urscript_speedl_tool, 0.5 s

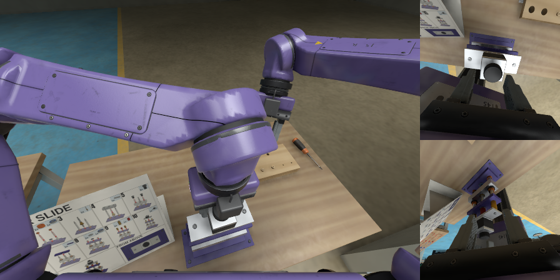R 128 325 265, -16 86 -48, 95 0 -32, 50. L 18 326 107, 0 100 0, 97 0 23, 53. Base. Head 0 50. Camera 701, 0 77 64, 100 0 0

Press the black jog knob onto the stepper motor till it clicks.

speedl(in_tool([0.000, 0.000, 0.000, 0.00, 0.00, 0.00]), a=5) # right
rq_move(118) # right
speedl(in_tool([0.048, -0.205, -0.009, 0.00, 0.00, 0.00]), a=5) # left
rq_move(110) # left
set_base([0.000, 0.000, 0.000])
set_head([0.00, 0.00])
